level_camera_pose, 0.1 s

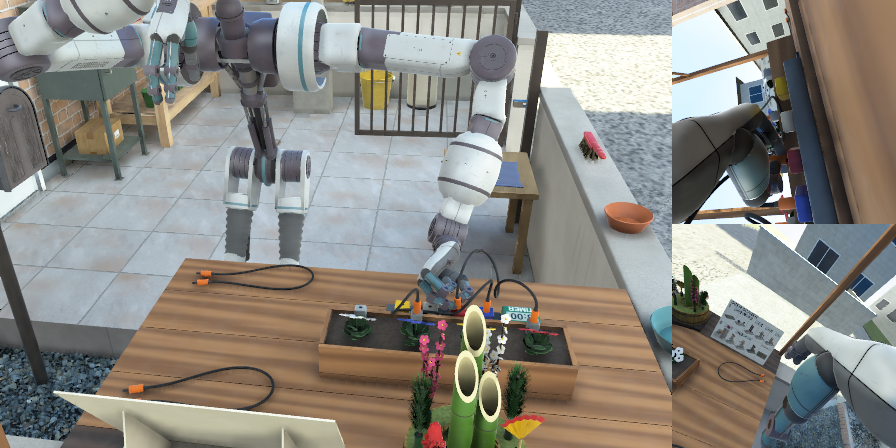R -312 359 1195, 0 100 -1, -19 -1 -98, 119, tips 21 -14 152, 30 130 154, 6 130 155. L 260 846 1104, 43 25 -87, 84 26 48, 0, tips 11 -46 131, 28 -68 135, 9 -56 78. Camera 926, -1 50 87, 100 2 0
R422590549500600499481499402119t500500500i500500500m500500500 L565711526543525413584526548000t500500500i500500500m500500500

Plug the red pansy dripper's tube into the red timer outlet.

R423590548500600499481499402119 L566713526544526414585520549000t516478488i506523484
